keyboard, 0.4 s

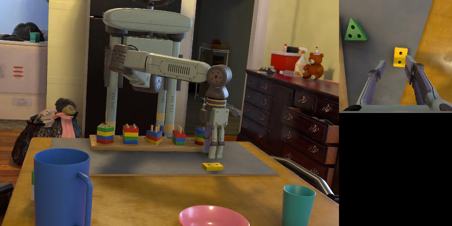R 168 383 1321, 0 100 1, 40 1 -92, 49. Base. Camera 451, 2 20 98, 100 -8 0

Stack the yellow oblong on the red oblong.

> d8 f9 s8 e4
